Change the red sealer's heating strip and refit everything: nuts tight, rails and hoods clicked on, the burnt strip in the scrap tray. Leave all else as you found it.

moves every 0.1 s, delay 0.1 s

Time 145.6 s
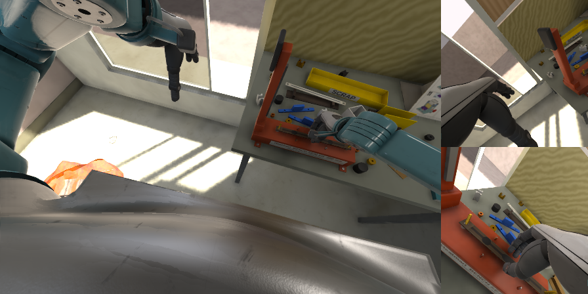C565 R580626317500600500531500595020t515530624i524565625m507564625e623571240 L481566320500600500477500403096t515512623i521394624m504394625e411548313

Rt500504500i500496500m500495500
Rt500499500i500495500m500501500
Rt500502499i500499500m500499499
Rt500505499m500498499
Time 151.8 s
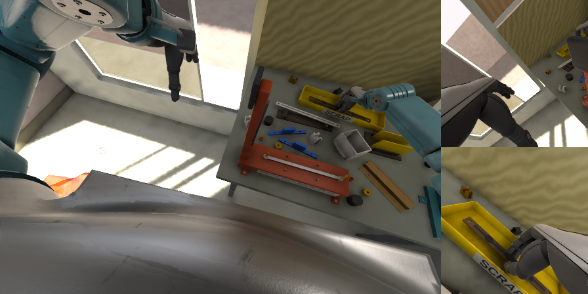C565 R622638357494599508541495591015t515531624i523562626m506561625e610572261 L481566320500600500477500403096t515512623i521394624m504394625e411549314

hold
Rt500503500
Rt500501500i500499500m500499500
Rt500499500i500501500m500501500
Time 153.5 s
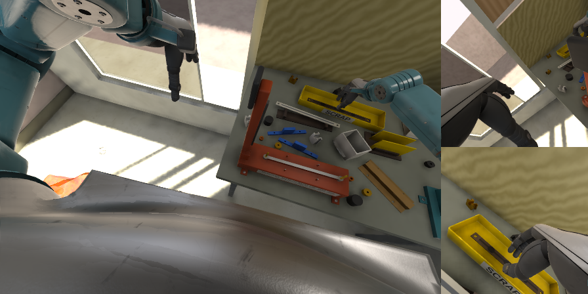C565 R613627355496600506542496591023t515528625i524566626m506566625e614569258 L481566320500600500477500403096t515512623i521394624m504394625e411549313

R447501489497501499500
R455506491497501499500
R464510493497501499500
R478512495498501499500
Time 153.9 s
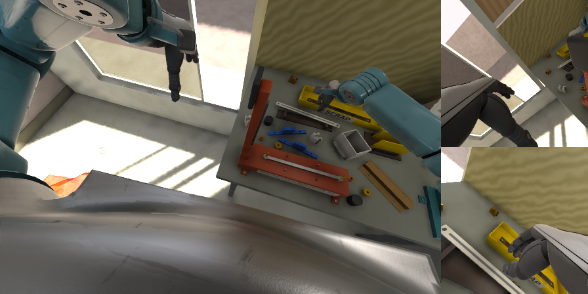C565 R592627350499600502544499590023t515528624i524566626m506566625e611572259 L481566320500600500477500403096t515512623i521394624m504394625e411549313

R490510498
R497507500
hold
hold
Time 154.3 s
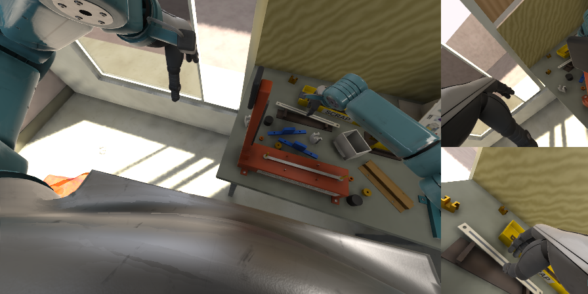C565 R586631349500600501545500589023t515528624i524566626m506566625e608575260 L481566320500600500477500403096t515512623i521394624m504394625e411549313

hold
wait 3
R500506500499500499500t500498500i500502500m500502500
R500513500
R500513500i500501500m500501500e498502501
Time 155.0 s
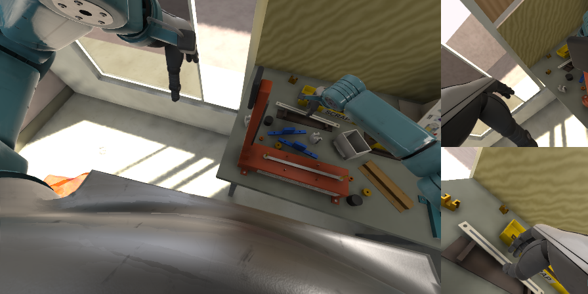C565 R586633349500600500545500589024t515527624i524567626m506567625e607575261 L481566320500600500477500403096t515512623i521394624m504394625e411549313

R500509500
hold
hold
hold
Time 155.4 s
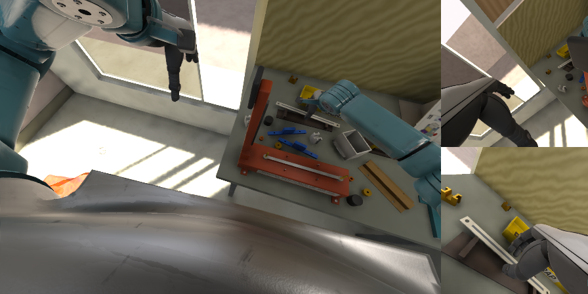C565 R587636348500600500545500589026t515526624i524567626m506567625e607576261 L481566320500600500477500403096t515512623i521394624m504394625e411549313

Rt500506500i500494500m500495500
hold
Ri500494500m500495500
Rt500505500i500494500m500495500
Rt500504500i500494500m500495500
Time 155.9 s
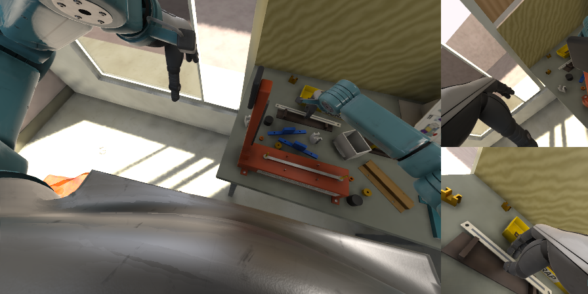C565 R587636348500600500545500589015t515532624i524561626m506562625e607576261 L481566320500600500477500403096t515512623i521394624m504394625e411549313

Rt500505500i500494500m500495500
Rt500505500i500493500m500494500
Rt500505500i500494500m500499500
Rt500505500i500495499
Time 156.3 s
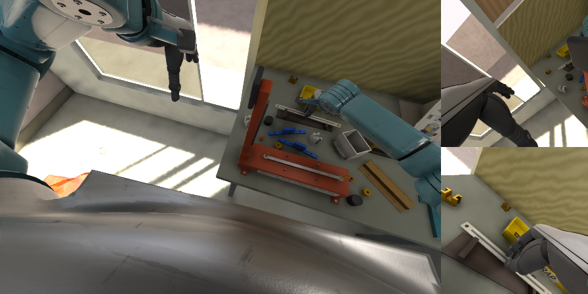C565 R587635349500600500545500589003t515537625i524554626m506557626e607576261 L481566320500600500477500403096t515512623i521394624m504394625e411549313

Rt500502499m500498499
Rt500503499i499497499m500496499
Rt500503498
hold
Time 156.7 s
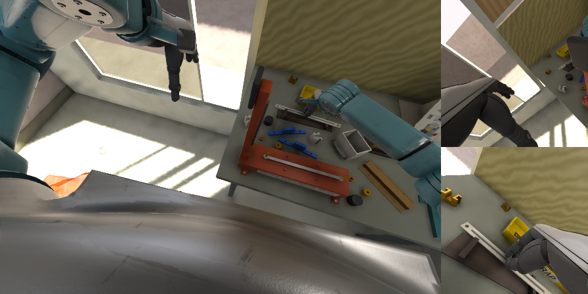C565 R587635349500600500545500589001t515537625i524551626m506556626e607576261 L481566320500600500477500403096t515512623i521394624m504394625e411549313

hold
Rm500499499
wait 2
Ri500500499m500498499
hold
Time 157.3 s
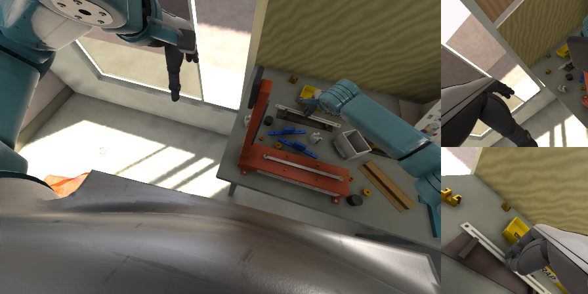C565 R587635349500600500545500589001t515537624i523551626m507556625e607576261 L481566320500600500477500403096t515512623i521394624m504394625e411549313

hold
hold
hold
hold
R499497500497502495500t500502500i500499500m500499500
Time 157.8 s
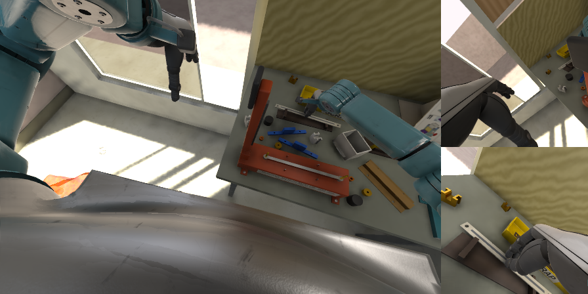C565 R587635349500600500545500589002t515537624i524552625m507556625e607576261 L481566320500600500477500403096t515512623i521394624m504394625e411549313

R499493500495503491500t500501500i500500501m500499500
R499493501497502493500t500499500i500501500m500501500
R500497501499501497500t500497500i500502500m500502500
R500499500t500495500i500508500m500504500
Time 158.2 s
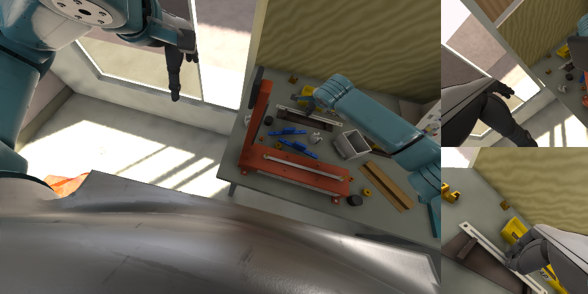C565 R587633348509599495548500588002t515537624i524551626m507557626e604575264 L481566320500600500477500403096t515512623i521394624m504394625e411548313

Rt500491500i500514501m500509500
Rt500489500i500515500m500511500
Rt500492500
hold
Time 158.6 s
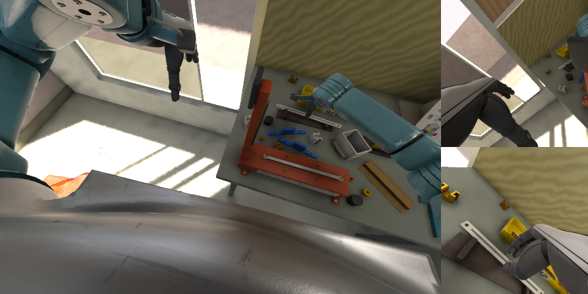C565 R587633348509599495548500588023t515527624i524565626m507566626e604575264 L481566320500600500477500403096t515512623i521394624m504394625e411549313

hold
hold
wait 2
R501506500t500501500i500499500m500499500
R502511500500501500500t500504499i500498499m500497499
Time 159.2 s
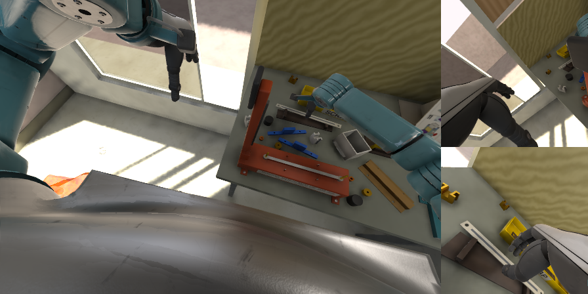C565 R587633348509599495548500588029t515525624i524569625m507569626e604575264 L481566320500600500477500403096t515512623i521394624m504394625e411549313

R501512500500502500500t500502500i500498500m500498500
R501508500t500503499m500498499
Rt500502500
R501501500t500499500
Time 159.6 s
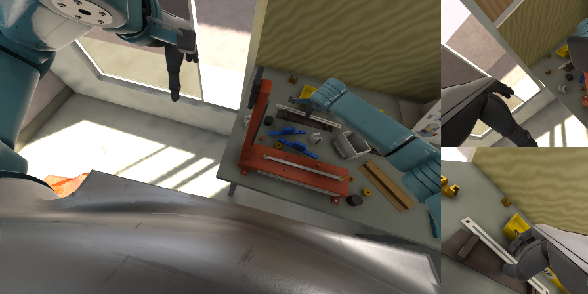C565 R587637348509599495549500587024t515527624i524567625m507567625e603577264 L481566320500600500477500403096t515512623i521394624m504394625e411549313

Rm500500501
hold
Rt500501501i500497500m500498501
Rt500504501i500495500m500494500
Ri500495500
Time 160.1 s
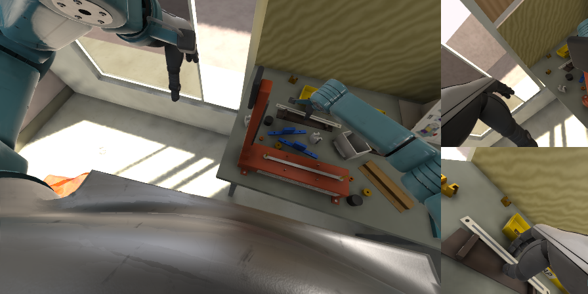C565 R587638348509599495550500587023t515527624i524565626m507566626e603577264 L481566320500600500477500403096t515512623i521394624m504394625e411549313

Rt500506500i500494500m500494500
Rt500507500i500494500m500494500
Rt500502499i500494499m500499499
Rt500506498i500498499m499498498
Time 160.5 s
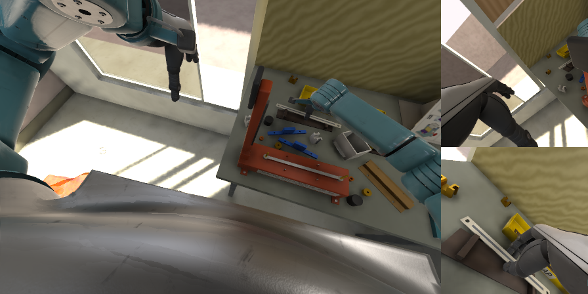C565 R587637349509599495549500587015t515530626i524560626m507560626e603577264 L481566320500600500477500403096t515512623i521394624m504394625e411549313

R500501500
Rt501507498i499500499
hold
Rt501505499
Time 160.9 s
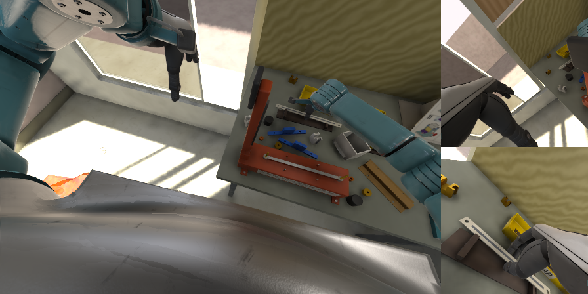C565 R587638348509599495550500587015t515531625i524560625m506560625e603577264 L481566320500600500477500403096t515512623i521394624m504394625e411549313

hold
hold
Rt501503500m500498500
hold
Rt501503499
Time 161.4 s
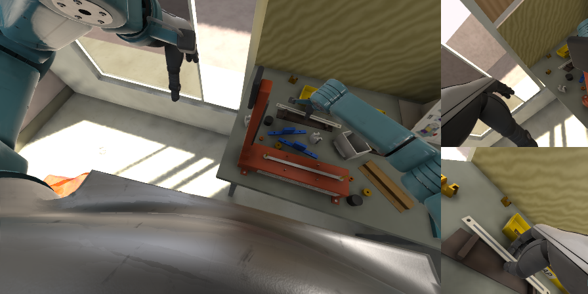C565 R587638348509599495550500587015t515531625i524561625m506561625e603577264 L481566320500600500477500403096t515512623i521394624m504394625e411549313

Rm500498499
hold
hold
hold
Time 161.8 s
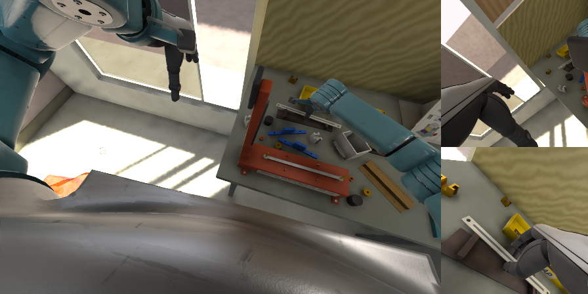C565 R587638348509599495550500587015t515530625i524561625m506560626e603577264 L481566320500600500477500403096t515512623i521394624m504394625e411549313

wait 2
R500496500
R500492500
R500486500
R500482499
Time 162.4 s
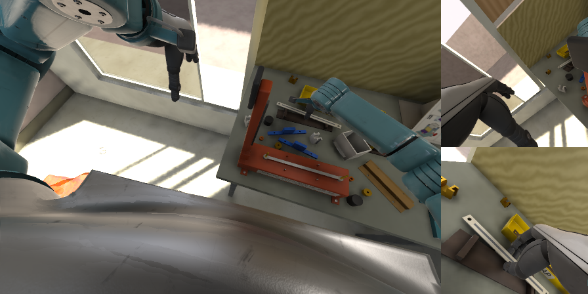C565 R587636348509599495550500587015t515530625i524561625m506560626e603576264 L481566320500600500477500403096t515512623i521394624m504394625e411549313

R498474492500497502500
R497467482500495503500e523486487
R495464473500494503500
R494466467500493503500
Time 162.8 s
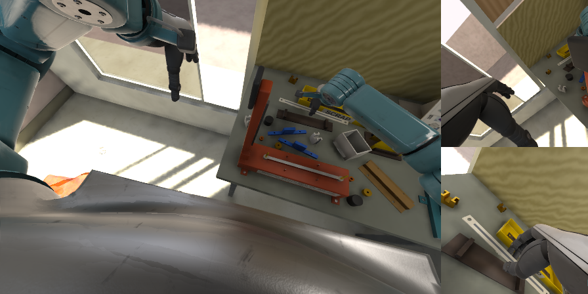C565 R586625345507600496546501589015t515530625i524561625m506560625e609573261 L481566320500600500477500403096t515512623i521394624m504394625e411549313

R492474460500493503500
R491485455499493504500
R491495458499493504500
R493501465499494503500
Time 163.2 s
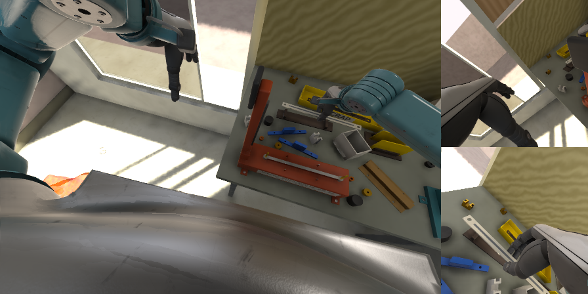C565 R583614329503600497537502593015t515530625i524561625m506560625e619568250 L481566320500600500477500403096t515512623i521394624m504394625e411548313

R495503475499495503500
R497502485499497502500
R499501494499498501500
hold
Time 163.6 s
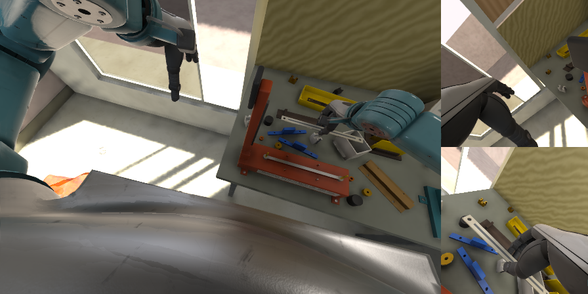C565 R581615317500600496530504595015t515530625i524561625m506560625e624567241 L481566320500600500477500403096t515512623i521394624m504394625e411549313

R500500500
hold
B499500500
B491503500
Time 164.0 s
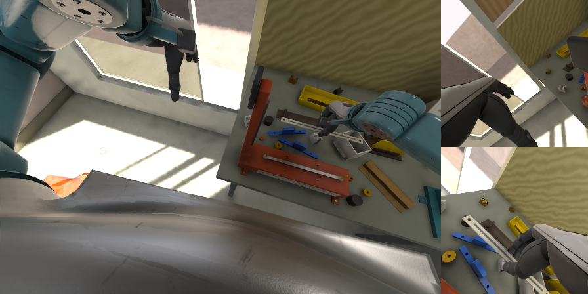C565 R581615317499600496529504596015t515530625i524561625m506560625e624567241 L481566320500600500477500403096t515512623i521394624m504394625e411548313

B477507500
B462510500
B453512500
B451513500
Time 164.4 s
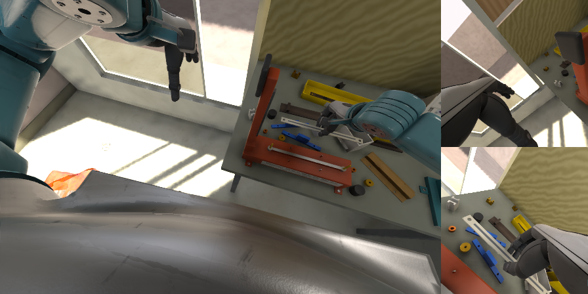C565 R581615317499600495529505596015t515530625i524561625m506560625e625567243 L481566320500600500477500403096t515512623i521394624m504394625e412548316

B455513500
B466510500
B481505500
hold
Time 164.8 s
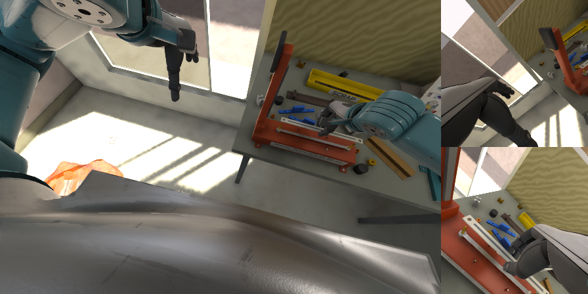C564 R581614317499600496529504596015t515530625i524561625m506560625e625567243 L481566320500600500477501403096t515512623i521394624m504394625e412549315

hold
hold
hold
hold
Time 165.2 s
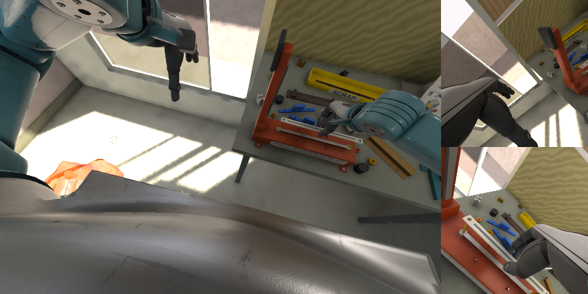C565 R581615317499600496529504596015t515530625i524561625m506560625e624567241 L481566320500600500477500403096t515512623i521394624m504394625e411548313

hold
hold
hold
hold
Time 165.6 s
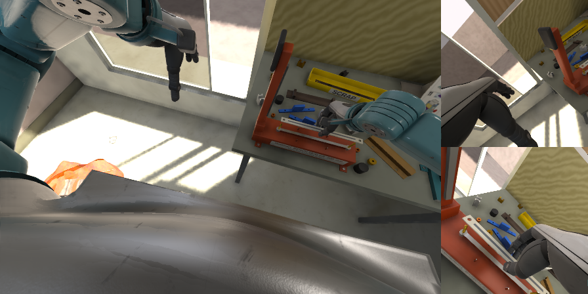C565 R581615317499600496529504596015t515530625i524561625m506560625e624567241 L481566320500600500477500403096t515512623i521394624m504394625e411548313

R500505500
R500510500501499499500
R500508500
R500504500
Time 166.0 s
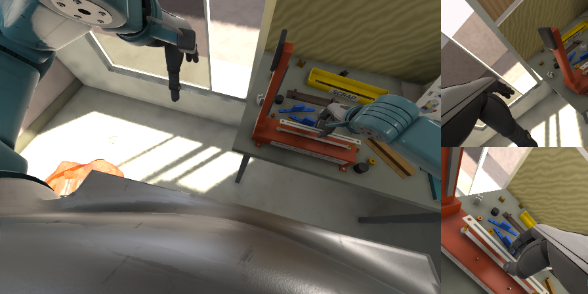C565 R581617317500600496528504596015t515530625i524561625m506560625e624568241 L481566320500600500477500403096t515512623i521394624m504394625e411548313

R500501500500500499500
hold
hold
hold
hold
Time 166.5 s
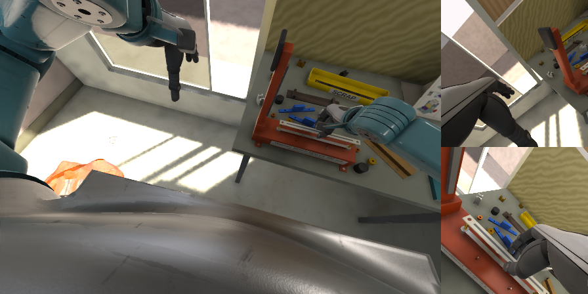C565 R581618317501600496528503596015t515530625i524561625m506560625e623568241 L481566320500600500477500403096t515512623i521394624m504394625e411548313

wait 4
R499502500
R499504500501500500500
R500504500
R500503500
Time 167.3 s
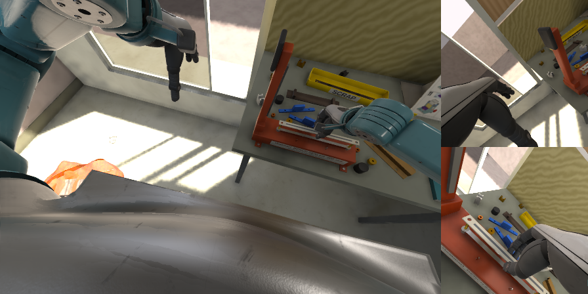C565 R580619317501600497528502596015t515530625i524561625m506560625e623569241 L481566320500600500477500403096t515512623i521394624m504394625e411548313

R500503500
R500504500
hold
hold
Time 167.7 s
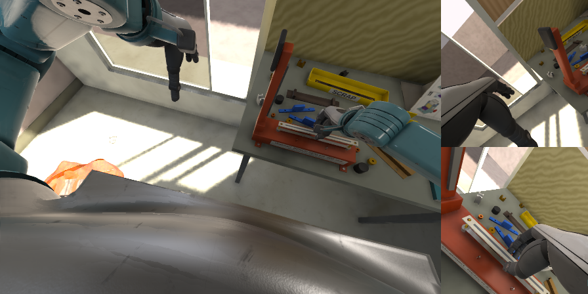C565 R581620317501600497528502596015t515530625i524561625m506560625e623569240 L481566320500600500477500403096t515512623i521394624m504394625e411548313

hold
hold
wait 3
R500503500
R500506500
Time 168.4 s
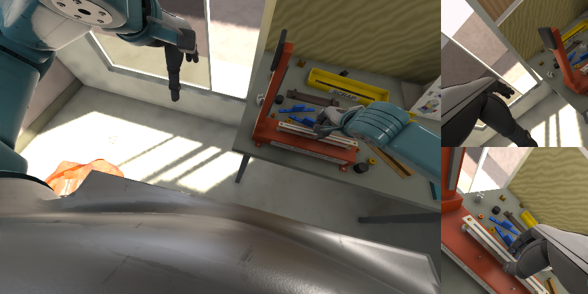C565 R581620317501600497528502596015t515530625i524561625m506560625e623569240 L481566320500600500477500403096t515512623i521394624m504394625e411548313

R500509500
R500511500
R500511500
R500510500
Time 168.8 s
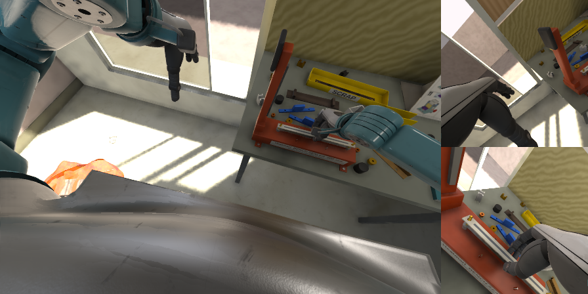C565 R581624317501600497528502596015t515530625i524561625m506560625e622571240 L481566320500600500477500403096t515512623i521394624m504394625e411548313

R500507500
R500505500
hold
hold
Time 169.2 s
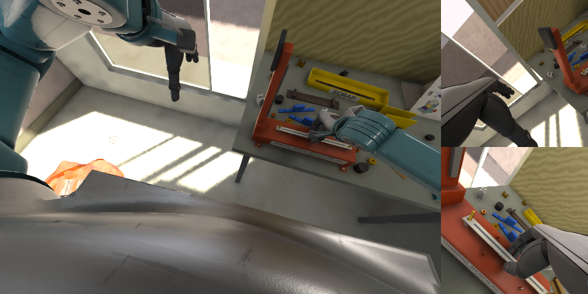C565 R581627317501600497528502596015t515530625i524561625m506560625e622572239 L481566320500600500477500403096t515512623i521394624m504394625e411548313

hold
Rt500502500i500499500m500499500
Rt501500500i500499500m500499500
Rt500499500i500501500m500501500
Rt500498500i500502500m500502500
Rt500498500i500503500m500503500
Rt500497500i500504500m500504500
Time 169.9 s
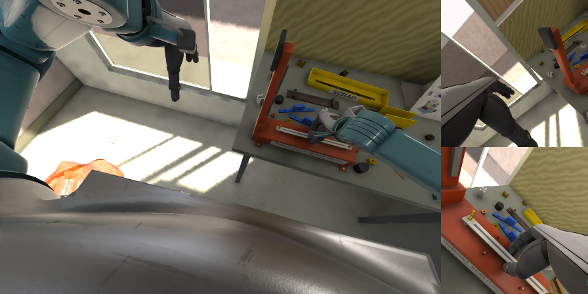C565 R581627317501600497528502596018t515528625i524562625m506562626e622572239 L481566320500600500477500403096t515512623i521394624m504394625e411548313

Rt500496500i500506500m500507500
hold
hold
hold
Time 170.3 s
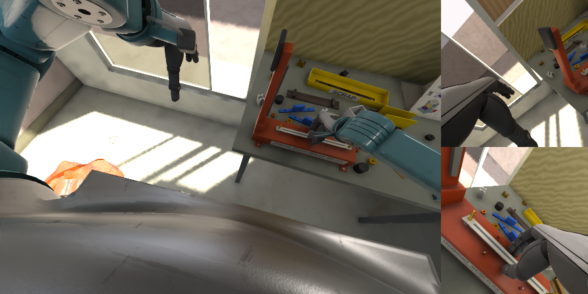C565 R581627317501600497528502596028t515525625i524568625m506568626e622572239 L481566320500600500477500403096t515512623i521394624m504394625e411548313

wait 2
R500495500
R500485500
R496482507500497500500
R488487520500491500500
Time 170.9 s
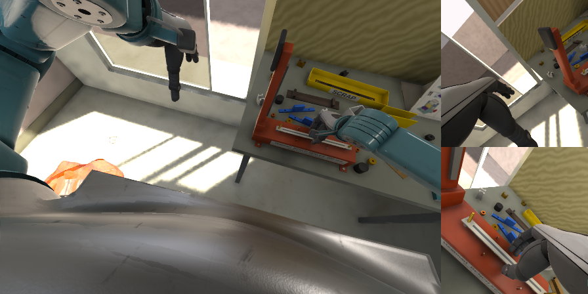C565 R581624317501600497528502596029t515524625i524568625m506569626e622571240 L481566320500600500477500403096t515512623i521394624m504394625e411548313

R480495532501487500500
R475500537501485500500
R471503537501485501500e481502532
R470505536501485501500
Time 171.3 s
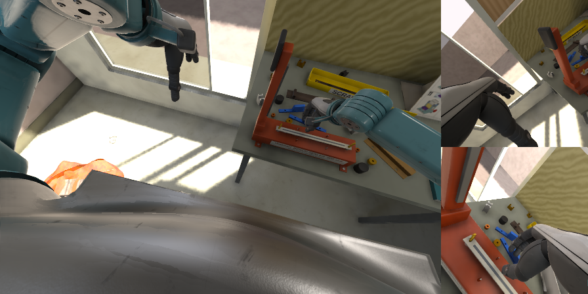C565 R573621329501600498512502599029t515524625i524568625m506569626e618572249 L481566320500600500477500403096t515512623i521394624m504394625e411548313

R469508535501486500500
R469513533501486500500
R473518527501486501500
R480522520501485501500
